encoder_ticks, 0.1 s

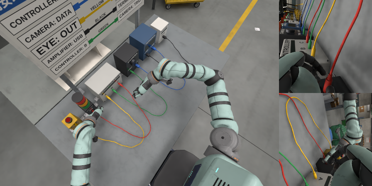R joints 67 75 -29 108 123 -76 -36, 555 -209 161, 54 3 -84, -6 100 0, 35, tips 13 7 94, 13 72 94, 5 37 62. L joints 86 37 -58 73 94 -56 -37, 685 13 48, 57 1 -82, -1 100 1, 14, tips 14 -21 91, 14 -58 92, 5 -36 63. Torso joints 166. Base. Camera 378 24 821, 22 -31 -92, -79 -62 2
2813,2896,1723,3274,3445,1182,1639,35,13,7,94,13,72,94,5,37,62,3025,2470,1393,2879,3114,1410,1633,14,14,-21,91,14,-58,92,5,-36,63,166,0,0,2048

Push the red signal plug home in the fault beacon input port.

2813,2896,1723,3274,3445,1182,1639,35,13,7,94,13,72,94,5,37,62,3022,2464,1394,2868,3112,1416,1623,14,14,-20,91,14,-58,92,5,-36,63,166,0,0,2048
